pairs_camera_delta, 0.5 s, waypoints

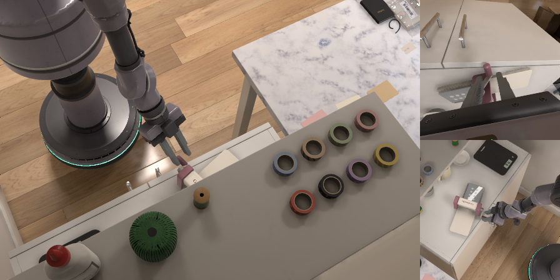R -79 42 1219, 36 69 62, 70 -64 31, 30. Camera 1998, 4 -40 -92

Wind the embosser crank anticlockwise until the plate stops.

position x=-1 y=+12 z=+27 rotation rx=-0.6 ry=+0.2 rz=+0.0 grip=-7
